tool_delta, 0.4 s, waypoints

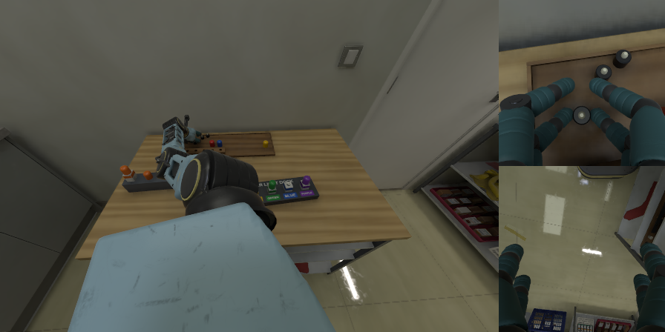R 396 344 -157, 0 100 0, -27 0 96, 112, tips 19 -66 131, 19 66 131, -19 66 131, -19 -66 131. L -306 577 742, 7 77 64, 99 0 -11, 13, tips 19 15 131, 19 -15 131, -19 -17 132, -19 17 132. Base. Head 74 47. Camera 618, 0 74 68, 100 0 0

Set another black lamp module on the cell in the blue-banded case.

R500500500500500500500 L522542441487500516501t500500500i500499500m500504499r500497499 B500500500 E499500
